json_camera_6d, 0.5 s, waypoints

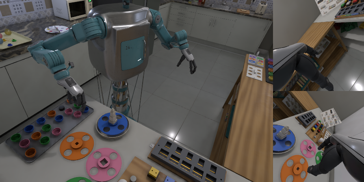R -275 65 779, -11 84 52, 82 37 -43, 43, tips 15 7 124, 15 87 126, 6 44 74. L 339 -156 1185, -8 79 61, -69 -49 54, 96, tips 15 12 123, 21 -106 124, 4 -106 125. Base. Camera 1632, 8 -79 -61
{"right": {"position": [-0.275, 0.065, 0.779], "rotation": [0.555, -0.384, 0.738, 0.824, 0.374, -0.425], "gripper": 0.043, "thumb": [0.015, 0.007, 0.124], "index": [0.015, 0.087, 0.126], "middle": [0.006, 0.044, 0.074]}, "left": {"position": [0.339, -0.156, 1.185], "rotation": [-0.723, 0.379, -0.577, -0.686, -0.489, 0.539], "gripper": 0.096, "thumb": [0.015, 0.012, 0.123], "index": [0.021, -0.106, 0.124], "middle": [0.004, -0.106, 0.125]}, "base": [0.000, 0.000, 0.000]}

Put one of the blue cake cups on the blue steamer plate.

{"right": {"position": [-0.343, 0.001, 0.857], "rotation": [0.114, -0.519, 0.847, 0.989, 0.139, -0.048], "gripper": 0.043, "thumb": [0.016, 0.007, 0.124], "index": [0.015, 0.087, 0.126], "middle": [0.006, 0.044, 0.074]}, "left": {"position": [0.339, -0.156, 1.185], "rotation": [-0.723, 0.380, -0.577, -0.687, -0.488, 0.538], "gripper": 0.096, "thumb": [0.015, 0.012, 0.123], "index": [0.021, -0.106, 0.124], "middle": [0.004, -0.106, 0.125]}, "base": [0.000, 0.000, 0.000]}
